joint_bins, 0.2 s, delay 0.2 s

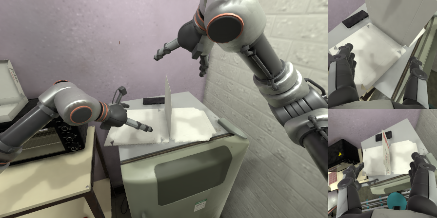R joints 92 27 -47 118 65 -115 173, 598 -142 336, 69 13 -71, -7 -97 -24, 126, tips 0 -75 145, 23 74 147, 0 74 147, -23 74 146. L joints 69 31 -51 104 -117 69 -83, 621 21 118, 55 -57 -61, -77 -63 -11, 126, tips 0 76 145, 23 -74 147, 0 -74 147, -23 -74 147. Torso joints 881. Base. Head -9 32. Camera 138 -14 454, 84 -13 -52, -16 -99 0

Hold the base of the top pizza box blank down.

done
